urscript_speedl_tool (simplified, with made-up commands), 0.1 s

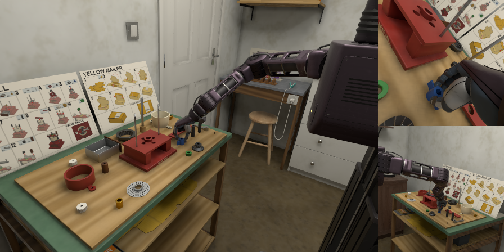R -11 484 876, -2 100 -1, -99 -2 17, 15, tips 13 24 104, 20 51 105, 5 50 105, -9 36 47, -18 35 42. Base. Camera 523, 2 43 90, 100 -5 0

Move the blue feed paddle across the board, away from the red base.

speedl(in_tool([0.000, 0.000, 0.000, 0.00, 0.00, 0.00]), a=5)
rq_move(255)
set_thumb([-0.010, -0.080, 0.020])
set_index([0.010, 0.040, 0.010])
set_middle([0.000, 0.040, 0.010])
set_ring([0.000, 0.000, 0.000])
set_little([0.000, 0.000, 0.000])
set_base([0.000, 0.000, 0.00])
